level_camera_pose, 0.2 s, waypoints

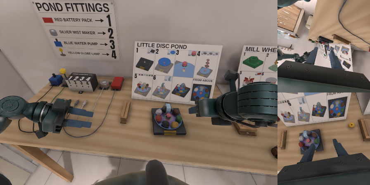R 222 326 274, 0 81 59, 100 1 -1, 60. L -181 357 261, 89 43 12, -18 10 98, 40. Base. Camera 467, 0 66 75, 100 0 0
R555582319500581559600501499060 L455589315589543512482510598040 B500500500

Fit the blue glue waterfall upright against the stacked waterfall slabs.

R558582317500581558600500499060
